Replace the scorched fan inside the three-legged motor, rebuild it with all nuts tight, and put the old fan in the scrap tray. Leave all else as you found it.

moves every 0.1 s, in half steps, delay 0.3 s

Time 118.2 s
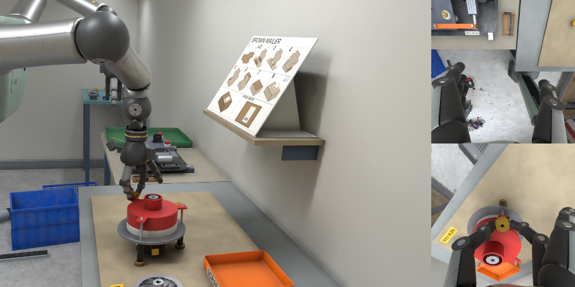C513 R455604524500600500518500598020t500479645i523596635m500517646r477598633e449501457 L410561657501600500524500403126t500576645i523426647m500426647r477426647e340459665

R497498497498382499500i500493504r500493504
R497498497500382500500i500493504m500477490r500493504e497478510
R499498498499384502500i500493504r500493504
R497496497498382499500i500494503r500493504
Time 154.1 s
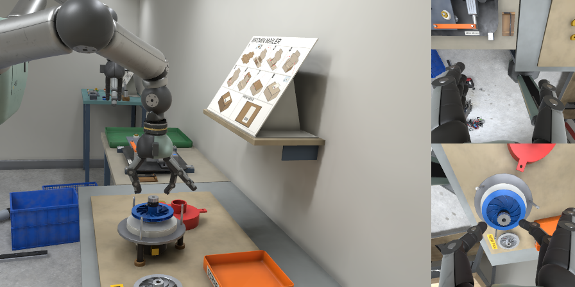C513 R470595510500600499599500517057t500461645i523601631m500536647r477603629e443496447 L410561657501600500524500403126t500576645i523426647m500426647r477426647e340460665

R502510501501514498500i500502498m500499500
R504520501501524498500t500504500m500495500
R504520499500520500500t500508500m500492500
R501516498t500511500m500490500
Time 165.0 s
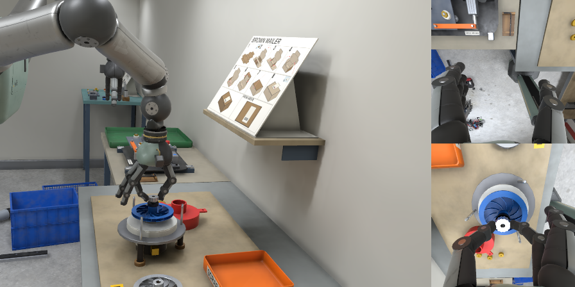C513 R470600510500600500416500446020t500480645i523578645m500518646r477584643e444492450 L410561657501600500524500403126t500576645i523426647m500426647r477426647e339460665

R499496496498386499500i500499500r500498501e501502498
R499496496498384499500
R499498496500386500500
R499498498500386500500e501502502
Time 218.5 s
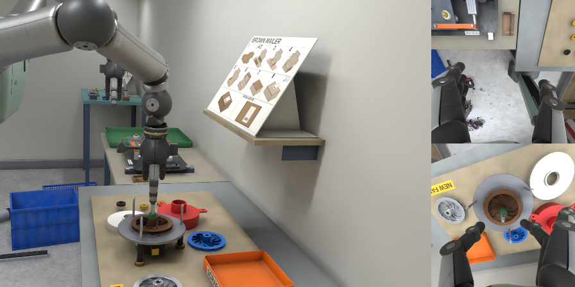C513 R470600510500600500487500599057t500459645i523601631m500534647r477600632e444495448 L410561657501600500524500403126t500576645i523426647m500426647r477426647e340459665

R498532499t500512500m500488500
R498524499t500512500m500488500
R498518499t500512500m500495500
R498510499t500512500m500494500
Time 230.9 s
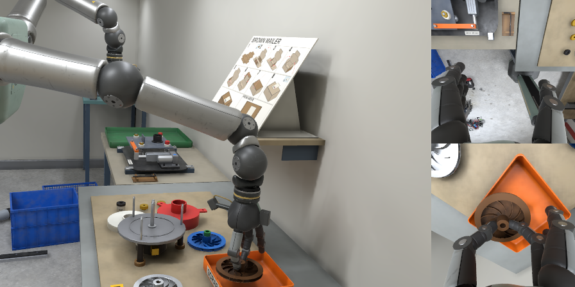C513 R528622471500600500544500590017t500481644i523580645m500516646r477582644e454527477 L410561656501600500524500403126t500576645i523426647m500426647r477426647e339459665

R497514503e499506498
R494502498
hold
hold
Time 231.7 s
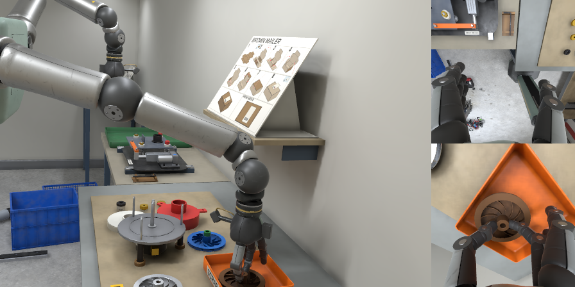C513 R529629473500600500544500590017t500481644i523580645m500516646r477582644e453534481 L410561656501600500524500403126t500576645i523426647m500426647r477426647e339459665

R494498498 L496500499
R494500498 L496502499
R494504500e499512504 L498504499e508506500
R496504501e499514504 L498506499e507508498
R496504499 L499506498e507508498
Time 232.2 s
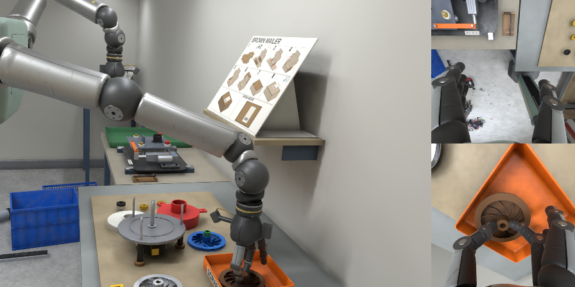C513 R529629473500600500544500590017t500481644i523580645m500516646r477582644e453534481 L410561657501600500524500403126t500576645i523426647m500426647r477426647e339460665

R496504499 L499506498e506508500
R494506498 L496506499e508508500
R492506500 L496506499e506508500
R494504500 L496506499e506506500
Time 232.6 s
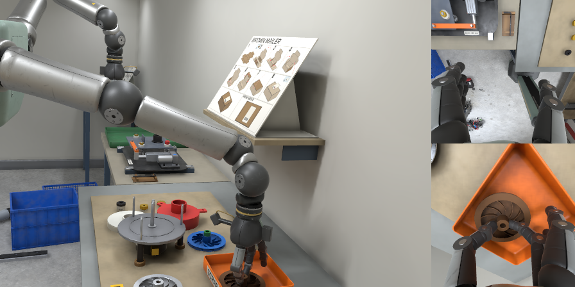C513 R530631473500600500544500590017t500481644i523580645m500516646r477582644e453536481 L410563656501600500524500403126t500576645i523426647m500426647r477426647e339462665

R494496498e499504504 L498496499e508496500
hold
hold
hold
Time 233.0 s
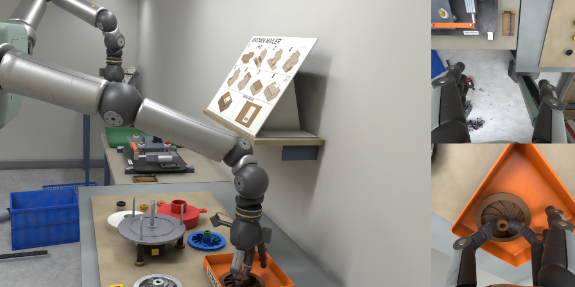C513 R529631473500600500544500590017t500481644i523580645m500516646r477582644e453537481 L410564657501600500524500403126t500576645i523426647m500426647r477426647e339462665

hold
Rt500510496m500483493r500499500
Rt500501500m500498500r500499500
R496494499t500499500m500501500r500501500
Rr500501500
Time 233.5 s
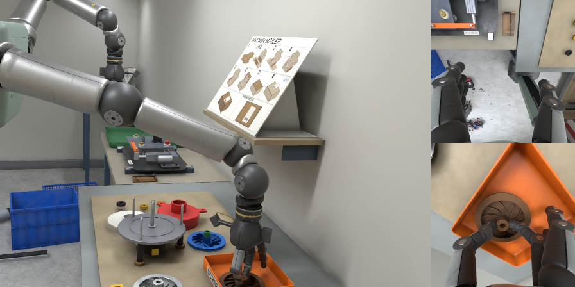C513 R529631473500600500544500590018t500480645i523580645m500517647r477581644e453537481 L410563657501600500524500403126t500576645i523426647m500426647r477426647e339462665

R494494500t500500499m500500499
R494492500t500499499m500500499
R494482498t500496500m500504500
R492470498t500491500i500511494m500509500r500510494
R492458498t500489500i500516490m500511500r500511493
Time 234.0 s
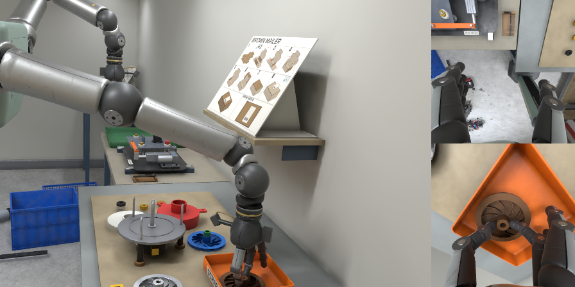C513 R529631473500600500544500590022t500479645i523580645m500518647r477582644e453536481 L410563657501600500524500403126t500576645i523426647m500426647r477426647e339462665

R490452497t500488500i500517489m500512500r500510493
R469464491t500488500i500511492m500511500r500508494e500448440
R447474487499498502500i500508493m500509500r500509492
R440474485499494502500r500508493
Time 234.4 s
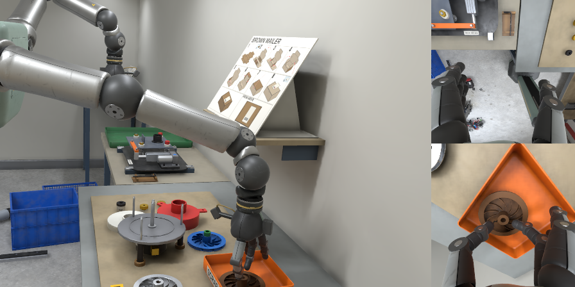C513 R529624473500600500544500590039t500471645i523591638m500527646r477591639e454528478 L410563657501600500524500403126t500576645i523426647m500426647r477426647e339462665

R428480484502494501500r500506495e466478393
R408486479502494501500i500502498
R393490474500492500500i500505496
R381496473500490500500
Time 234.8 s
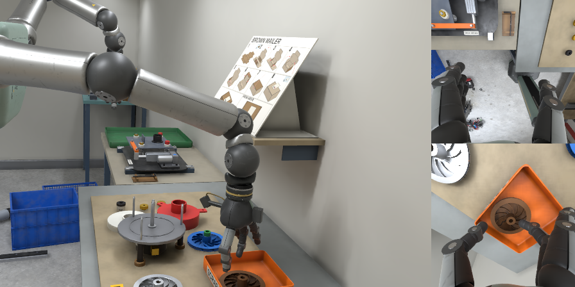C513 R520618470500600499542500591058t500462645i523598633m500537647r477600631e449518453 L410563656501600500524500403126t500576645i523426647m500426647r477426647e339462665

R377504472501490502500
R387510475501492502500i500503497
R412516482501492502500
R443524488i500502498
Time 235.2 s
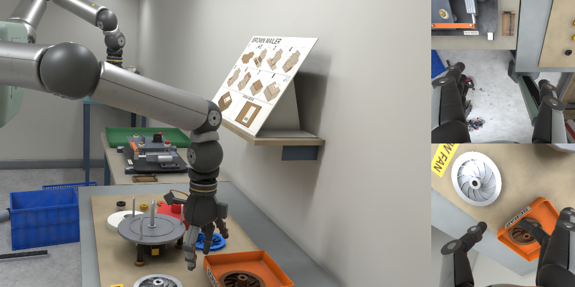C513 R496616464501600499536500593059t500461645i523600631m500538646r477603629e434517428 L410563656501600500524500403126t500576645i523426647m500426647r477426647e340462665

R472526494499498502500i500504497
R488516499
Ri500502498
hold
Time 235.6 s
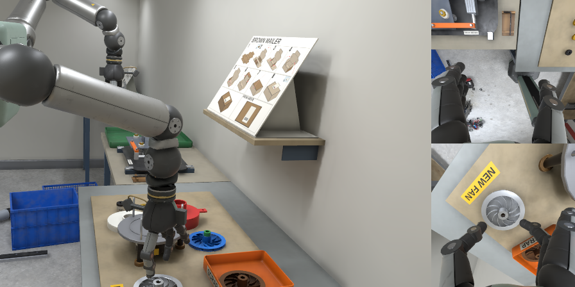C513 R480621460500600500532500595059t500461645i523600632m500538646r477603629e426519420 L410563656501600500524500403126t500576645i523426647m500426647r477426647e340462665

hold
L496498499
hold
hold
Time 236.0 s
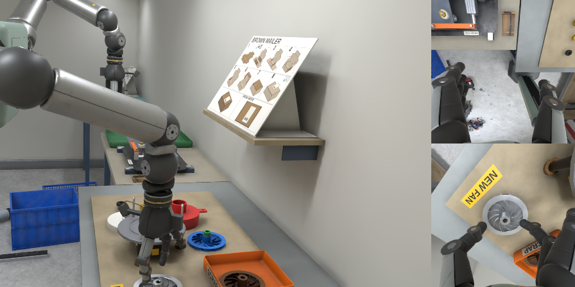C513 R479622460500600500532500595059t500461645i523603629m500538646r477603629e426519420 L410563656501600500524500403126t500576645i523426647m500426647r477426647e340462665

hold
hold
hold
R501498502
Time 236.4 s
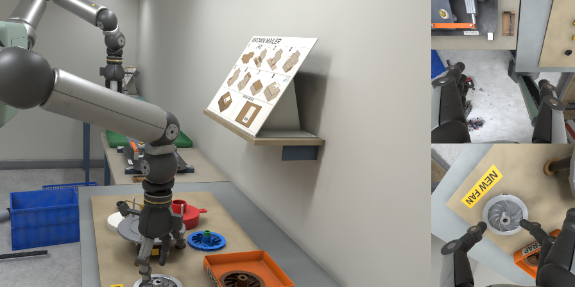C513 R479622460500600500532500595059t500461645i523603629m500538646r477603629e426519420 L410563656501600500524500403126t500576645i523426647m500426647r477426647e340462665

hold
hold
R498498499
hold
R498500499t500502500m500498500
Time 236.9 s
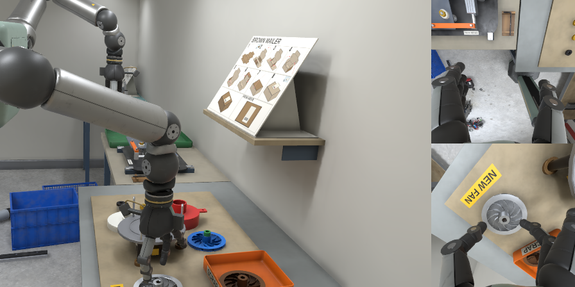C513 R480622460500600500532500595059t500461645i523603629m500538646r477603629e426519420 L410563656501600500524500403126t500576645i523426647m500426647r477426647e340462665

R504514501t500505500m500495500
R508530500t500508500m500492500
R506532500t500511500m500489500
R502524501t500512500m500488500
R498516499t500512500m500488500
R498510499t500512500m500488500
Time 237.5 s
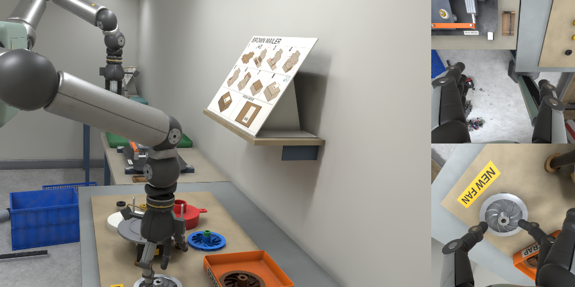C513 R481626460500600500532500595049t500466645i523603629m500532647r477603629e428521422 L410563656501600500524500403126t500576645i523426647m500426647r477426647e340462665

Rt500503500m500498500
Rt500506498i500498502m500491497r500498502
Rt500511496i500494505m500482493r500494505
Rt500518493i500494505m500473487
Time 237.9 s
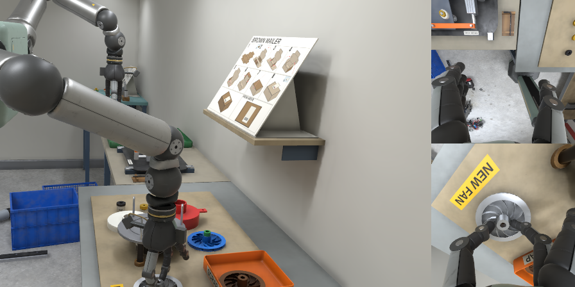C513 R482630460500600500532500595022t500479645i523603629m500519647r477603629e429522423 L410563656501600500524500403126t500576645i523426647m500426647r477426647e340462665

Ri500494505r500494505
Rt500518493i500494505m500474488r500494505
Ri500494505r500494505
Ri500493505r500493505
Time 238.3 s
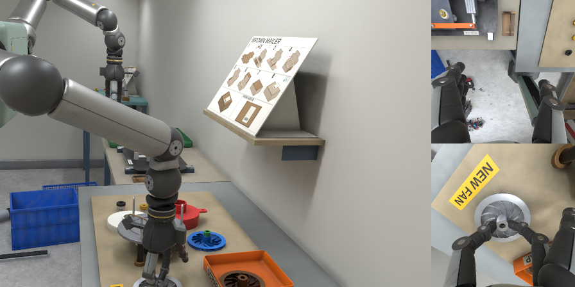C513 R482630460500600500532500595017t500481644i523598633m500516646r477598633e429522423 L410563656501600500524500403126t500576645i523426647m500426647r477426647e340462665

R498494499
R498470499
R497442503i500497501r500498501
R495418511501498498500
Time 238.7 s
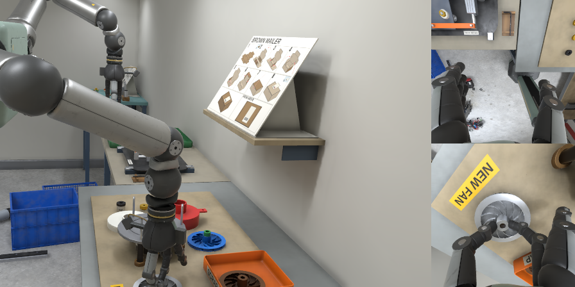C513 R482630460500600500532500595017t500481644i523590640m500516646r477590640e429522422 L410563656501600500524500403126t500576645i523426647m500426647r477426647e340462665

R491402526500492500500i500496502r500497501e497460497
R485398552500486500500i500494503r500497502e512446516
R482404578500480500500i500493503r500496502e524436532
R477422595499476502500r500496502e531430544
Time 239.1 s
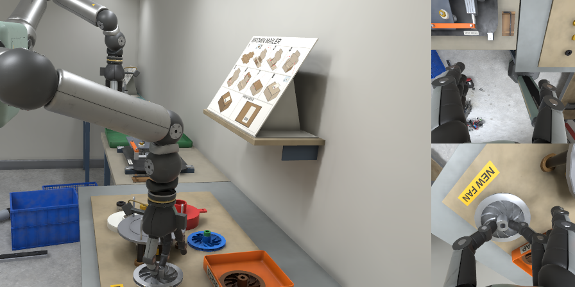C513 R481614463501600500530500595017t500481644i523586641m500516646r477587641e426516420 L410563656501600500524500403126t500576645i523426647m500426647r477426647e340462665

R474434609499472502500i500496502r500498501e538438556
R472450617500468500500r500497501e542446566
R469464618500468500500e544448579
R472480606500470500500e541462576
